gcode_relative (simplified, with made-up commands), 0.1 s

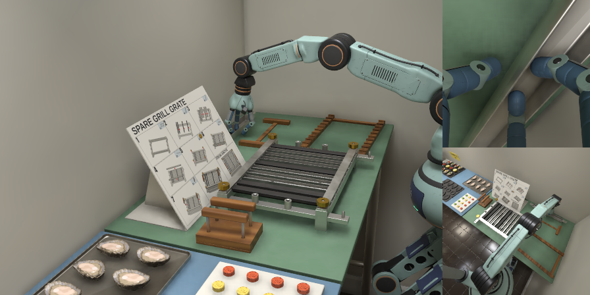R 642 -285 26, 16 -4 -99, 95 -27 16, 32, tips 0 -24 147, 21 12 146, -21 12 146. Base. Camera 409 1447 664, 16 -91 -38, -99 -15 -4

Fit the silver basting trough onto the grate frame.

G91 G1 X0.1 Y0.1 Z-0.5 A0.0 B0.0 C0.0 S32.3
